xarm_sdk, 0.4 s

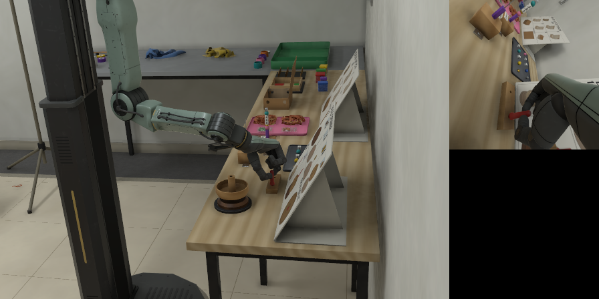R 532 -41 850, 42 -15 -89, 53 84 10, 0, tips 22 40 128, 25 67 131, 8 52 84, -13 49 74. Camera 667 -1636 1621, -17 91 -39, 99 15 -6
arm.set_servo_cartesian([531.7, -41.3, 850.0, 173.4, 25.9, 145.0])
arm.set_gripper_position(2)
arm.move_thumb(22.3, 40.0, 128.3)
arm.move_index(24.6, 66.8, 130.7)
arm.move_middle(8.1, 51.9, 84.2)
arm.move_ring(-13.4, 48.5, 74.5)

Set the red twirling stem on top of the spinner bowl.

arm.set_servo_cartesian([531.7, -41.3, 868.0, 173.4, 25.8, 145.0])
arm.set_gripper_position(3)
arm.move_thumb(22.3, 43.6, 127.2)
arm.move_index(24.6, 63.2, 129.4)
arm.move_middle(8.1, 52.7, 78.6)
arm.move_ring(-13.4, 49.8, 69.8)
